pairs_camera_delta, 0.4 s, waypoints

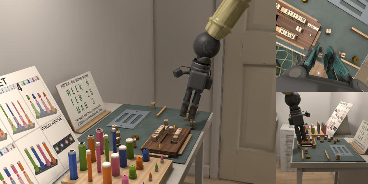R 172 65 1172, -21 93 30, 17 -27 95, 24. Camera 1236, -3 -96 -27

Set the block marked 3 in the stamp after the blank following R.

position x=-1 y=+11 z=+2 rotation rx=+0.0 ry=-0.5 rz=-0.2
